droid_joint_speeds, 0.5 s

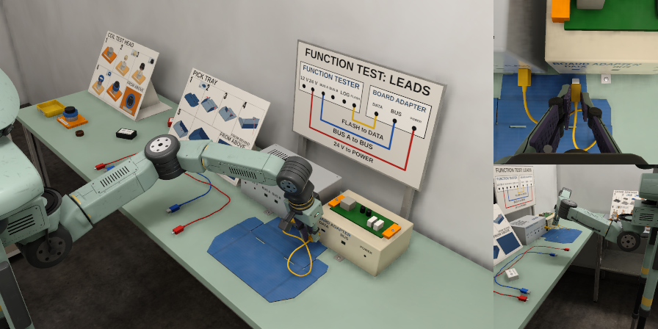R joints 1 107 90 72 94 89 107, 794 -372 70, 36 0 -93, 1 -100 0, 16. Torso joints 583. Base. Camera -5 -968 909, 58 62 -53, 73 -68 0

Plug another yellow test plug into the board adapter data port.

[0.01, -0.01, 0.01, -0.03, 0.00, -0.01, 0.02, 1.00, 0.000, 0.000, 0.000, 0.000]
